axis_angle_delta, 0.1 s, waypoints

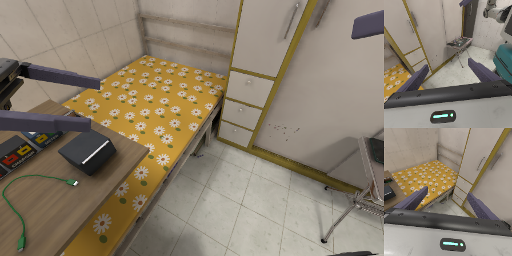R 349 -321 436, 86 10 -50, 9 -100 -3, 128. L 426 150 303, 10 -92 -37, -99 -13 5, 128. Base. Head -8 47. Camera 149 -11 501, 67 -9 -74, -14 -99 0

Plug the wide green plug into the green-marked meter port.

right position: 0.0 0.1 0.0; rotation: -0.22 -0.97 0.13 0.1
left position: 0.0 0.0 0.0; rotation: -0.05 0.36 -0.93 0.1
base: 3.3 0.4 14.1
